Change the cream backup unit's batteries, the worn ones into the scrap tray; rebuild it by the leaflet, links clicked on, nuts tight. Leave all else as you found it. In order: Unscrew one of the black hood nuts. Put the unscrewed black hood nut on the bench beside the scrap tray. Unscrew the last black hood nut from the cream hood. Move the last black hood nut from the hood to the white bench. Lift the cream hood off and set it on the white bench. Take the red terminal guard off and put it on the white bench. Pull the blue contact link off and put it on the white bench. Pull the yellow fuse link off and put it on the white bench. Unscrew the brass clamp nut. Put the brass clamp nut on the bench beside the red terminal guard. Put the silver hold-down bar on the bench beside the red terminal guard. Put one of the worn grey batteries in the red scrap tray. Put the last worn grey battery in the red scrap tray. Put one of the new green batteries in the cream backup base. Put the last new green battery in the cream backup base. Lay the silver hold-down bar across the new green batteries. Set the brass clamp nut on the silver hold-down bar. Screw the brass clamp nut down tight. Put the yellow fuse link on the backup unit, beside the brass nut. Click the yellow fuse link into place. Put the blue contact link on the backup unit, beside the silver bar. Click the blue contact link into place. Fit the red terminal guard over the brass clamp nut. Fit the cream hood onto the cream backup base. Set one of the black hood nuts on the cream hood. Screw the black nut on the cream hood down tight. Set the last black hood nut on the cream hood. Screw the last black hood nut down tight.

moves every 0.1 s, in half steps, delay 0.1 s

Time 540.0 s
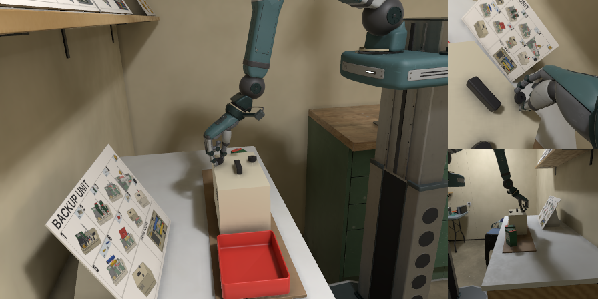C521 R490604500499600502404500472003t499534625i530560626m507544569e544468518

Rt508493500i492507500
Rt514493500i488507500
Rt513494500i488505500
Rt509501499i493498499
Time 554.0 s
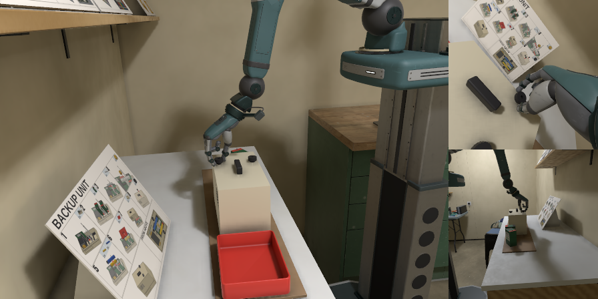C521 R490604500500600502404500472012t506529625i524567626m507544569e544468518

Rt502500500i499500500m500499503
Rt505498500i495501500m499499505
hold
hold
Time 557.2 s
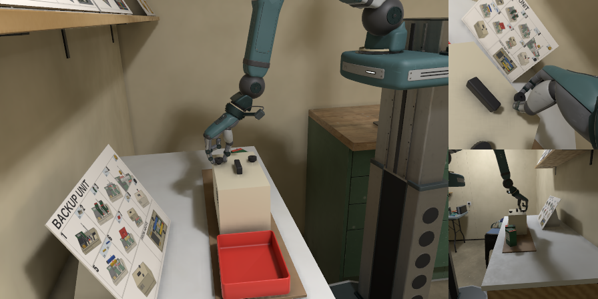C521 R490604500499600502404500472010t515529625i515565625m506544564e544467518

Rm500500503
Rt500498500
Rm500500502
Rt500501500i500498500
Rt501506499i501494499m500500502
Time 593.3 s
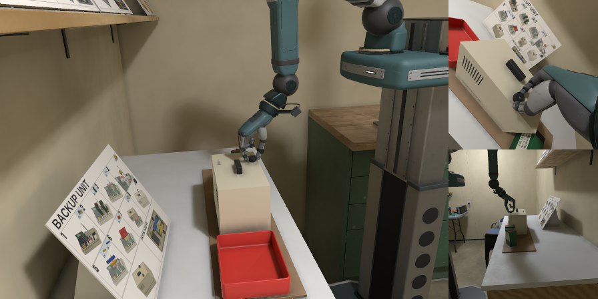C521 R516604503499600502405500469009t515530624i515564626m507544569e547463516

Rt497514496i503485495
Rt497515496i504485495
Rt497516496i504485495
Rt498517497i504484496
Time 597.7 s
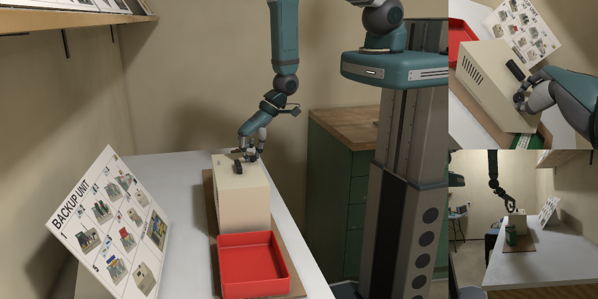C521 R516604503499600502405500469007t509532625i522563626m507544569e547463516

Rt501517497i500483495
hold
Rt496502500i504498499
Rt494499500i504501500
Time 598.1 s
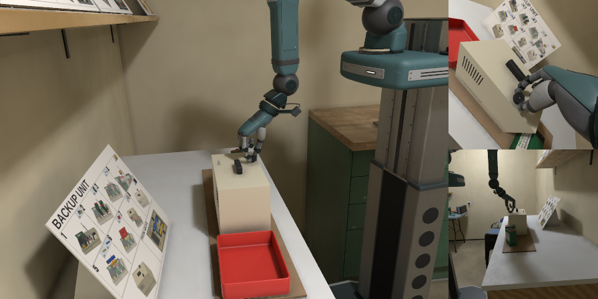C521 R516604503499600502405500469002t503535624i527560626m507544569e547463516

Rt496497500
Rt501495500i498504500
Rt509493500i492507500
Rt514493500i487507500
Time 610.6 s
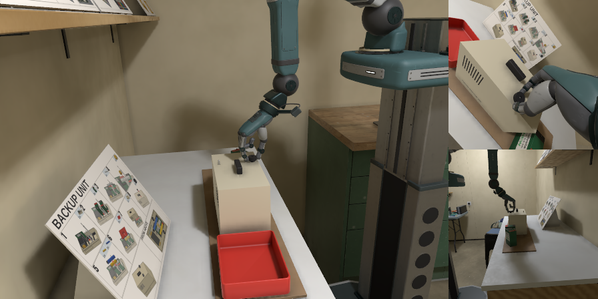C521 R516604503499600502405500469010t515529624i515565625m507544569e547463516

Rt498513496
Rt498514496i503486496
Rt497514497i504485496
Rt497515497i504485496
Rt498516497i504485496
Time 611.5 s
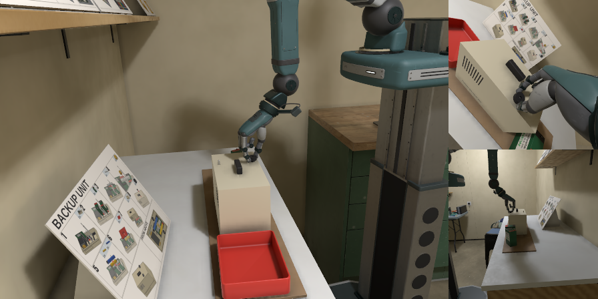C521 R516604503499600502405500469004t506534625i525562626m507544569e547463516

Rt496500500i504498500
Rt494498500i504501500
Rt496496500i502503500
Rt503494499i497506499
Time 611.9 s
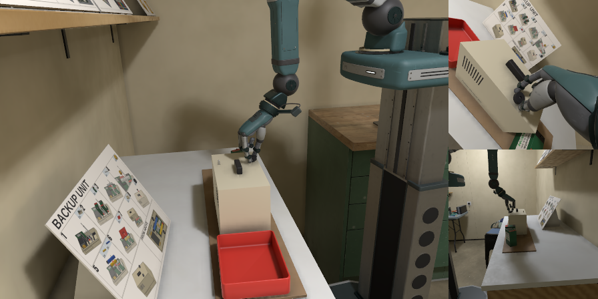C521 R516604503499600502405500469003t500535625i530560626m507544569e547463516

Rt510492500i490507500
Rt514493500i487506500
Rt512497500i489502500
Rt507504499i494495499
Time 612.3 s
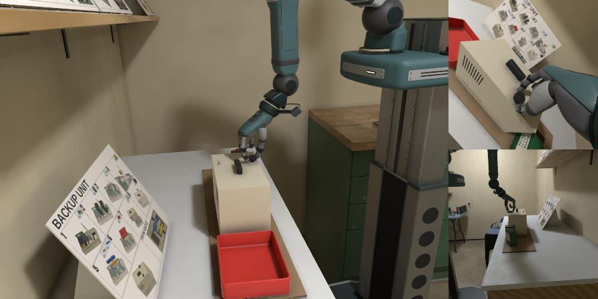C521 R516604503499600502405500469014t508527625i521567626m507544569e547463516

Rt503512497i499488497
Rt502516497i502485497
Rt498514497i502485497
Ri503486496
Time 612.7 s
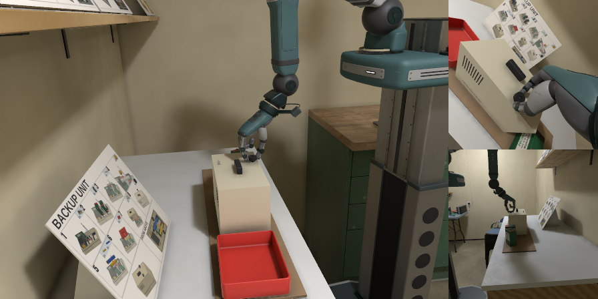C521 R516604503499600502405500469009t515530624i515565625m507544569e547463516

Rt498514496i503485495
Rt498515496i504485495
Rt498516496i504485495
Rt498517497i504484496
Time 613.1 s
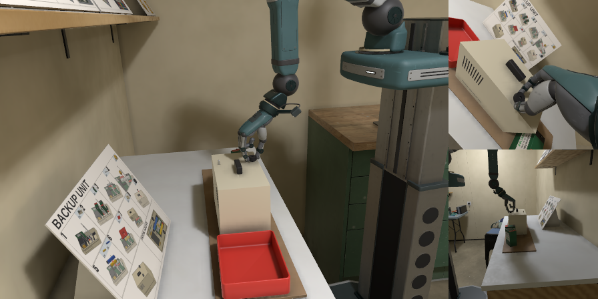C521 R515604503499600502405500469008t512531624i518564626m507544569e547463516

Rt499517497
Rt501517497i500483495
hold
Rt496502500i502497500
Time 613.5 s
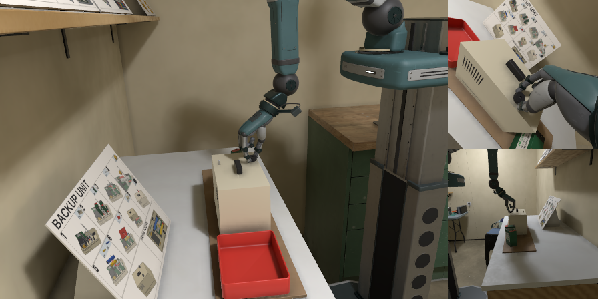C521 R516604503499600502405500469004t505534624i526561626m507544569e547463516

Rt495499500i504500500
Rt496498500i504501500
Rt500495500i499504499
Rt507493500i493507500
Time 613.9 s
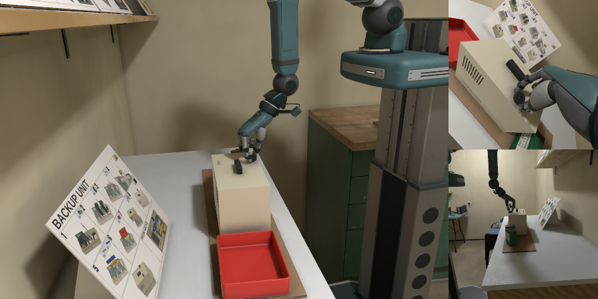C521 R516604503499600502405500469003t499534624i530561626m507544569e547463516

Rt513492500i488507500
Rt513494500i487505500
Rt509500499i492498499
Rt504509498i497490498
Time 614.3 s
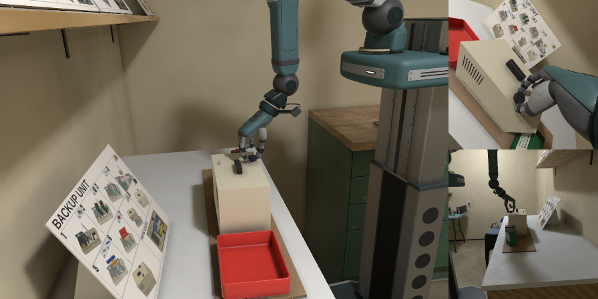C521 R516604503499600502405500469015t511526625i519568626m507544569e547463516

Rt502515497i501485497
Rt498514497i502485497
Rt498514497i502486496
Ri503485496
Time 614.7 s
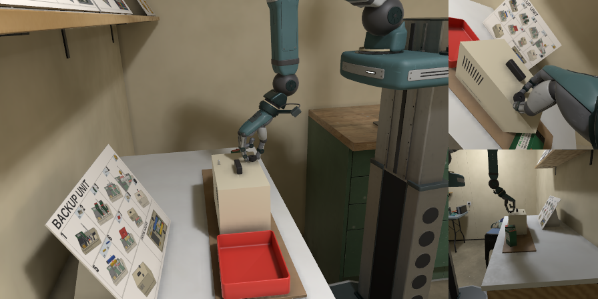C521 R516604503499600502405500469009t514530624i516564626m507544569e547463516

Rt498514496i504485495
Rt498515496i504485495
Rt498516496i504484495
Rt499517497
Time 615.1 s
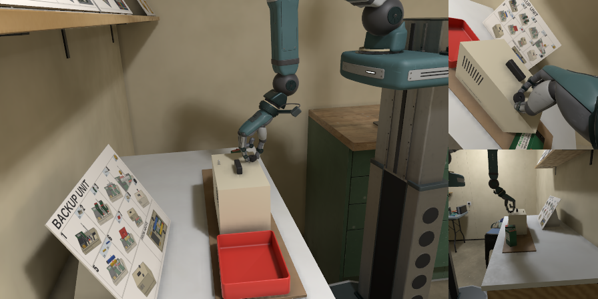C521 R515604503499600502405500469008t511531624i519564626m507544569e547463516

Rt500517497i501484495
Rt501517497i499483495
Rt505513499i499487497
Rt502507499i500491498
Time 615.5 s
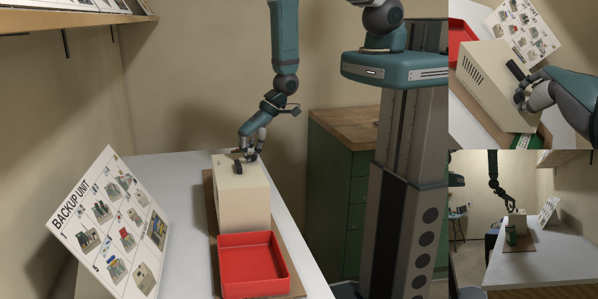C521 R516604503499600502405500469003t504535624i526561626m507544569e547463516

Rt497501500i502498499
Rt494498499i503501499
Rt498496500i500504500
Rt505492500i495507500
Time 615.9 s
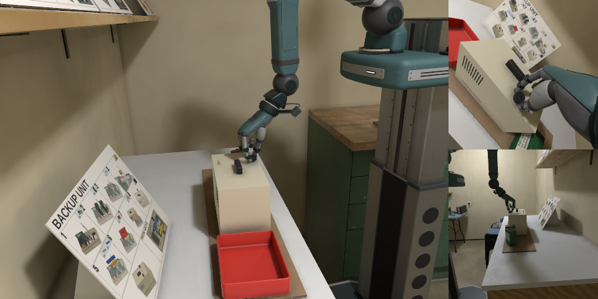C521 R516604503499600502405500469002t500535624i530560625m507544569e547463516

Rt512492500i489507500
Rt514494500i487505500
Rt499501500i501499500
Rt502499500i497501500m500499504
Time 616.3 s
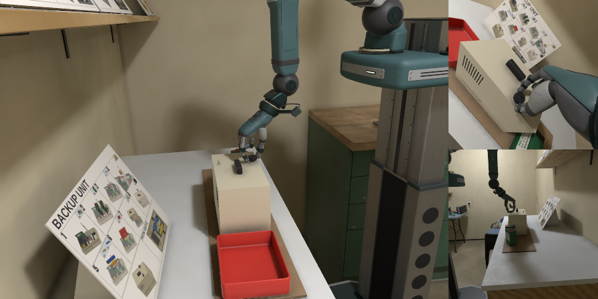C521 R516604503499600502405500469014t510527625i520568626m507544569e547463516

Rt504498500i497501500m499499505
Rt506503500i493500500
Rt504507500i497496500
Ri499494500
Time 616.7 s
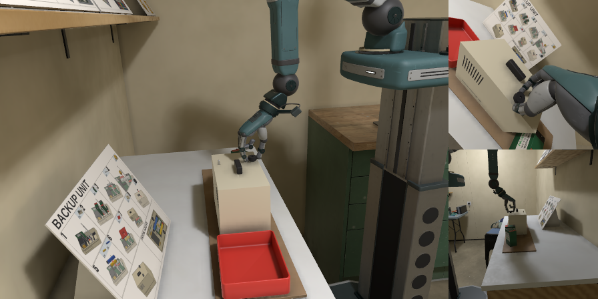C521 R516604503499600502405500469014t514526625i517569626m506543574e547463516

Rt501501500i500493500
Rt501505499i500495499
Rt501510497i501491497m500500498
Rt501513496i501490496m500500497
Rt501511497i501492497
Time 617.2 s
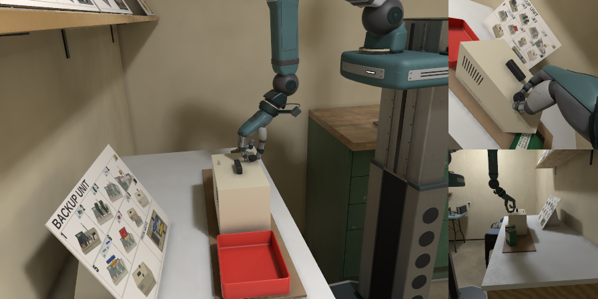C521 R516604503499600502405500468010t514530625i515565626m506543574e547463516

Rm500500497
Ri501491498m500500497
Rm500500497
Rm500500497
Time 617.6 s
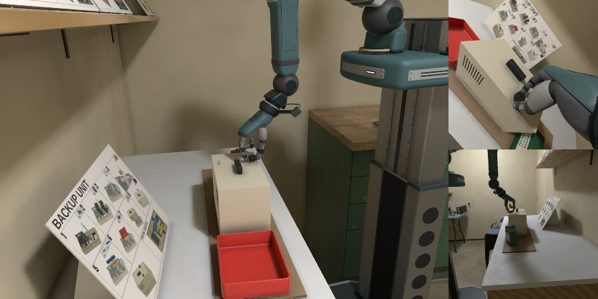C521 R516604503499600502405500468009t514531625i515565625m506543569e547463516

hold
Rm500500497
hold
Rm500500497
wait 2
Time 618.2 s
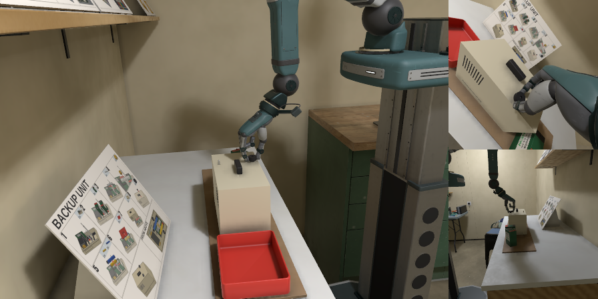C521 R516604503499600502405500468009t514530625i515565626m506543564e547463516

Rm500501499
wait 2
Rm500500501
Rt500498500i500502500m500499502
Rt500495500i500505500m500499503
Rm500500503
Rt501498500i499503500m500500503
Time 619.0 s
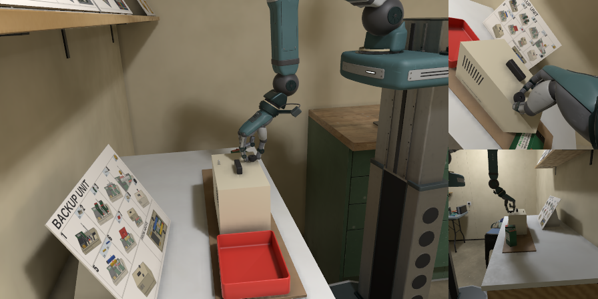C521 R516604503499600502405500468014t514527625i515568626m506543566e547463516

hold
Rt502500500m500500502
Rt501504500i500495500
Rt501511498i502489498
Rt500516497i502484497m500500501
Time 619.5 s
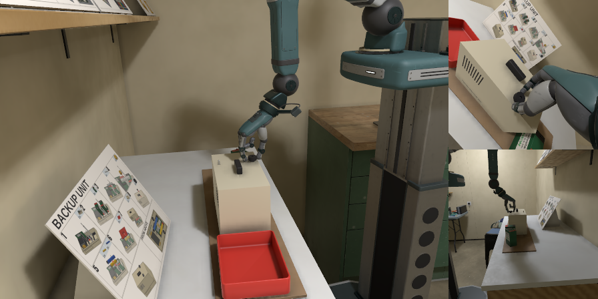C521 R516604503499600502405500469013t516528625i514568626m506543568e547463516

Rt497515497i502485497
Rm500500501
Rt497514496i503486496
Rt497515496i504486496
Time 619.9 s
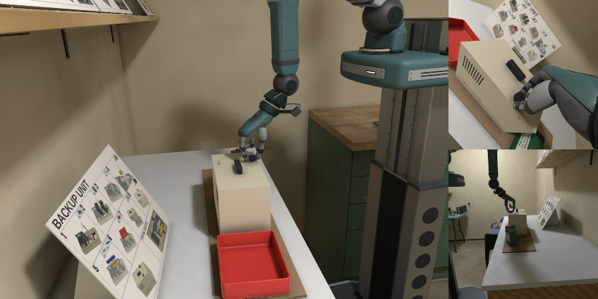C521 R516604503499600502405500468009t514531625i515565626m506543569e547463516

Rt497516496i505485495m500500501
Rt497517496i505485495
Rt498518497i504484496
Rt499518497i501484496
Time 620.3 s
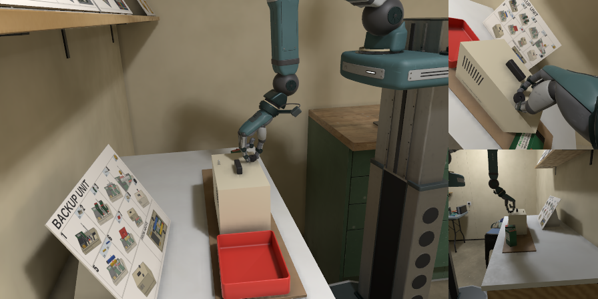C521 R516604503499600502405500469006t508532625i523563626m506543570e547463516

Rt502518497
Rt496503500i502497500
Rt494500499i504499499
Rt495499499i505500499
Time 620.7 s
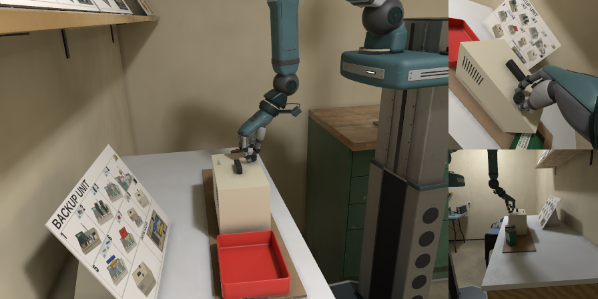C521 R516604503499600502405500469002t501535625i528561627m506543570e547463516

Rt499496500i501503499
Rt506493500i495507500
Rt513492500i488508500
Rt515493500i485506500
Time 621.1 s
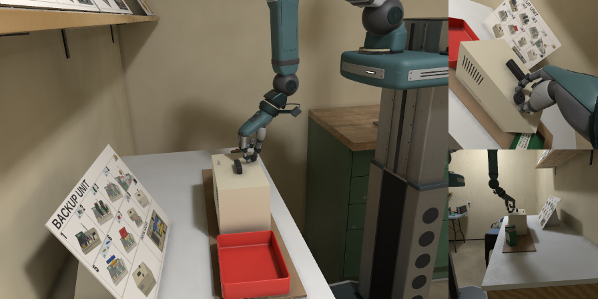C521 R516604503499600502405500469008t502531625i527566626m506543570e547463516

Rt511498500i490501500
Rt505506499i496493499
Rt502514497i501486497
Rt501516497i502484497
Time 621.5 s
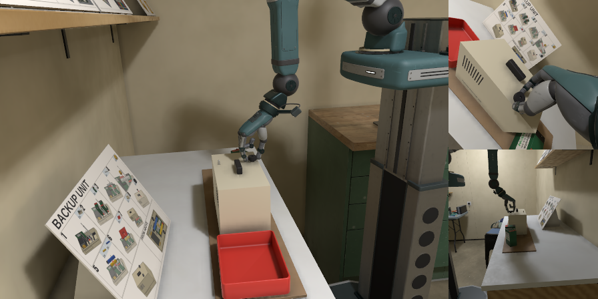C521 R516604503499600502405500469010t515529624i515566625m506543570e547463516

Rt498514497
Ri503486497
Rt497514496
Rt497515496i504486495
Rt497516496i504485495
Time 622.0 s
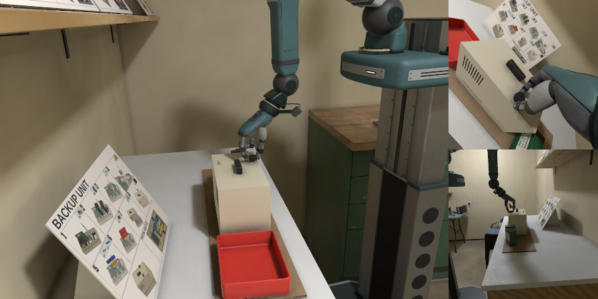C521 R516604503499600502405500469008t513531625i517565626m506543570e547463516

Rt497517497i504485496
Rt499518497i503484496
Rt500518498i501484496
Ri499484495
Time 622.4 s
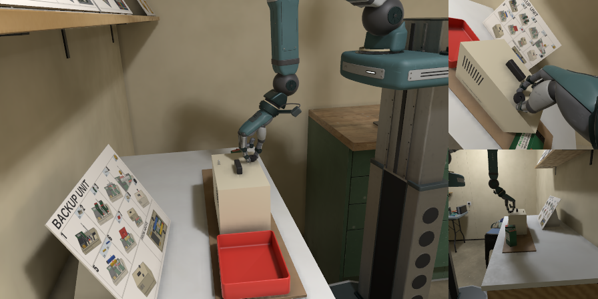C521 R516604503499600502405500469005t506533625i524563626m506543570e547463516

Rt495502499i503498499
Rt494499499i504501500
Rt497497500i503503500
Rt503493500i497506500
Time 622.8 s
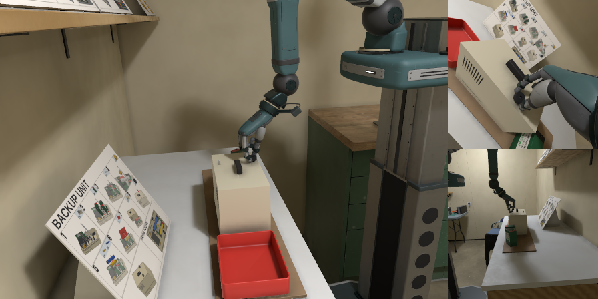C521 R516604503499600502405500469001t499536624i530561626m506543570e547463516

Rt511492500i490508500
Rt515492500i485507500
Rt513496500i488503500
Rt508503499i494496499
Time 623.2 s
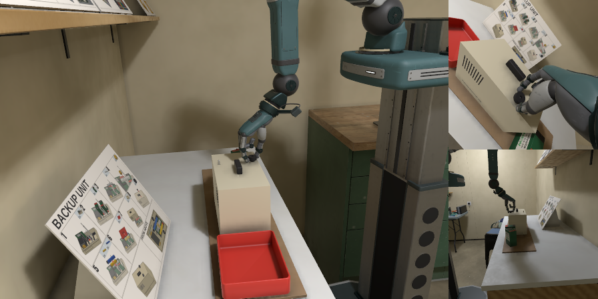C521 R516604503499600502405500469013t508528625i521569626m506543570e547463516

Rt503511498i499488498
Rt502516497i502484497
Rt498514497i502485497
Rt498514496
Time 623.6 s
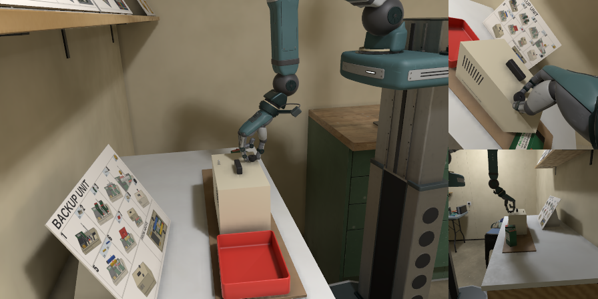C521 R516604503499600502405500469009t515530625i515565626m506543570e547463516

Rt497514496i503486496
Rt497515496i504486495
Rt497516496i505485495
Rt497517497i504485496
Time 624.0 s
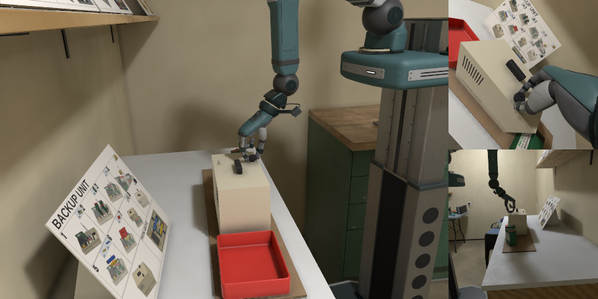C521 R516604503499600502405500469008t511531625i518564626m506543570e547463516

Rt498518497i503484496
Rt500518497i502484496
Rt502518497i500483495
Rt496503500i503497500
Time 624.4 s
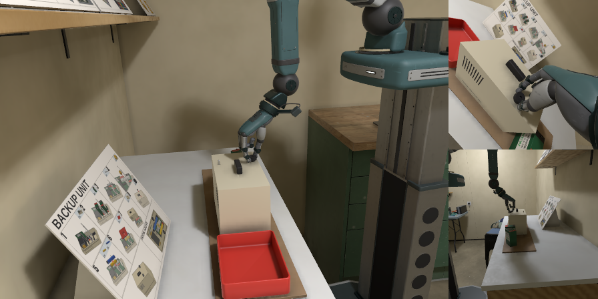C521 R516604503499600502405500469002t503535625i526562626m506543570e547463516

Rt495499500i504500500
Rt496498500i504501500
Rt500496500i500504499
Rt508493500i493507499
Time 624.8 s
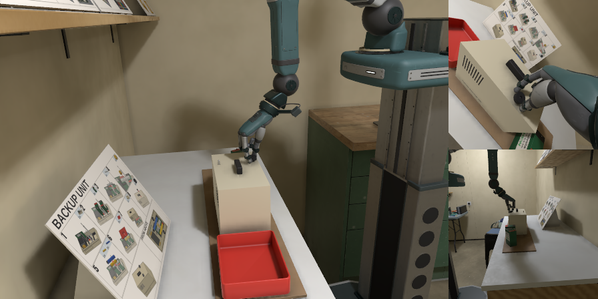C521 R516604503499600502405500469003t498534625i531561626m506543570e547463516

Rt514492500i487508500
Rt515493499i486506500
Rt510499499i491499500
Rt505508499i497491499
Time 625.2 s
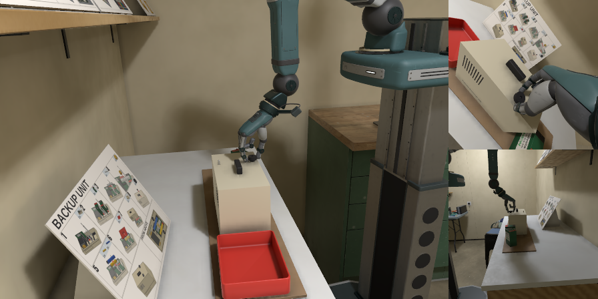C521 R516604503499600502405500469015t513527625i516570626m506543570e547463516

Rt502515497i501485497
Rt498515497i502485497
hold
Rt497514496i503486496
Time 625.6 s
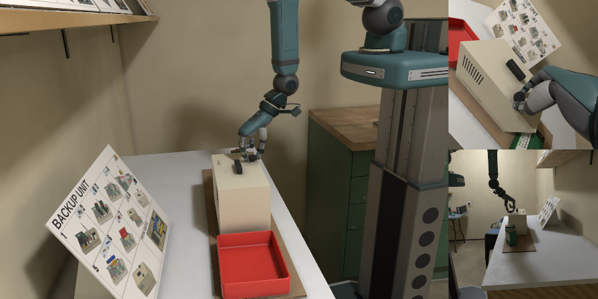C521 R516604503499600502405500469009t514530625i515565626m506543570e547463516

Rt498515496i504486496
Rt498516496i505486495
Rt498517497i504485496
Rt499518497i504485496
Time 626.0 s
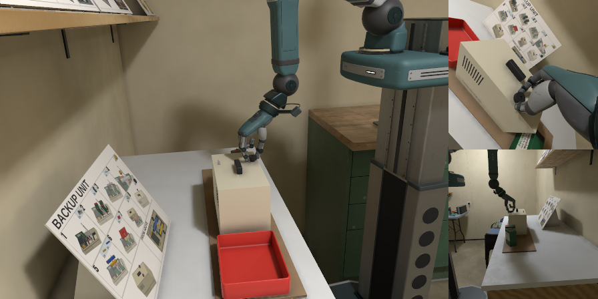C521 R516604503499600502405500469007t509531624i520564626m506543570e547463516

Rt500518497i502485496
Rt502517498i500485496
Rt497503500i503498500
Rt496500500i504500500
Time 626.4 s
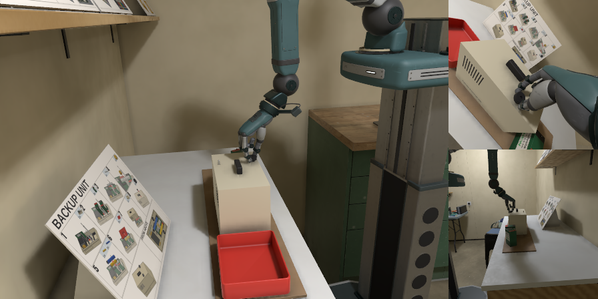C521 R516604503499600502405500469000t502536625i527560626m506543570e547463516

Rt495498499i504502499
Rt498497500i502503500
Rt504493500i496506500
Rt512492500i489508500
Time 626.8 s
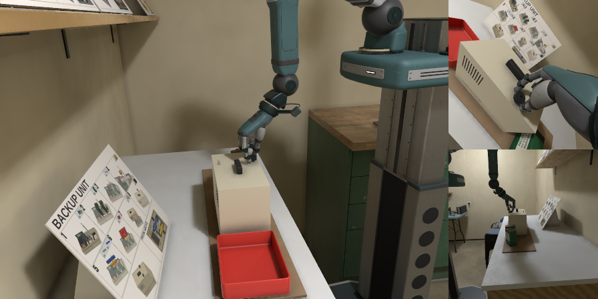C521 R516604503499600502405500469004t498534625i531563626m506543570e547463516

Rt516493500i485507500
Rt512497500i489502500
Rt507505499i495494499
Rt502512498i500487498
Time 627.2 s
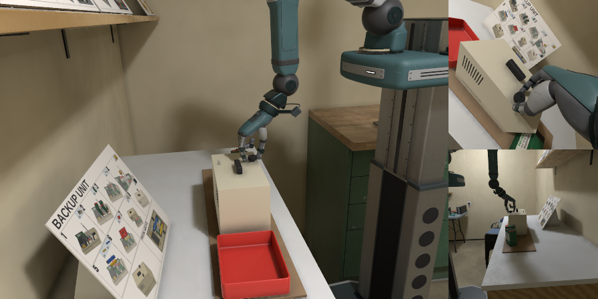C521 R516604503499600502405500469014t514527625i515569626m506543570e547463516

Rt501516497i502484497
Rt498514497
Rt497514496i502487496
Rt497514496i503486496
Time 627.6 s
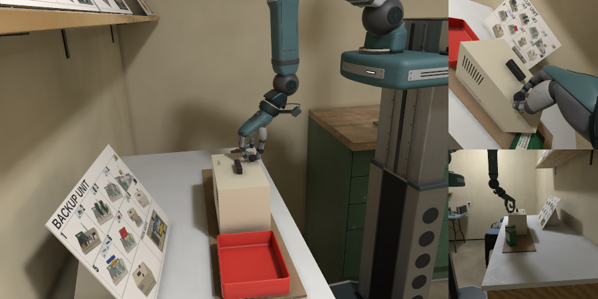C521 R516604503499600502405500469008t514531625i516564626m506543570e547463516

Rt497515496i504486496
Rt497516496i504486496
Rt498517497i504485496
Rt499518497i503484496
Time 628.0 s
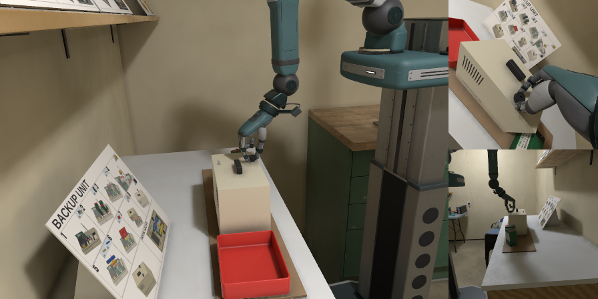C521 R516604503499600502405500469007t509532625i520564626m506543570e547463516

Rt500518497
Ri499485495
Rt495502499i503499499
Rt494499499i505501499
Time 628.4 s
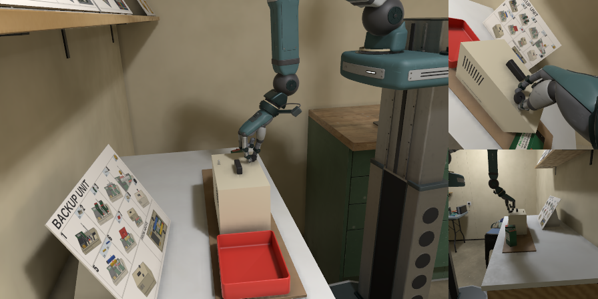C521 R516604503499600502405500469001t503536625i527560626m506543570e547463516

Rt496498500i504502500
Rt501494500i499505500
Rt509492500i491508500
Rt515492500i486508500
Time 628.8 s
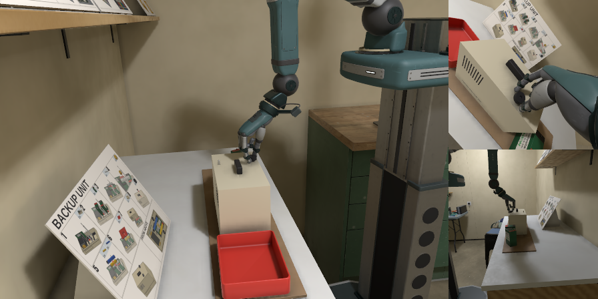C521 R516604503499600502405500469006t500533625i529564625m506543570e547463516

Rt514494500i487505500
Rt509501500i493498500
Rt504510498i498489498
Rt501516497i501484497
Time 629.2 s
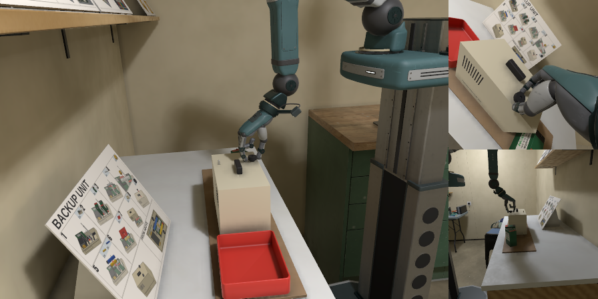C521 R516604503499600502405500469013t515528625i515568626m506543570e547463516

Rt498514497i502485497
hold
Rt497514496i503486496
Rt497515496i504486496
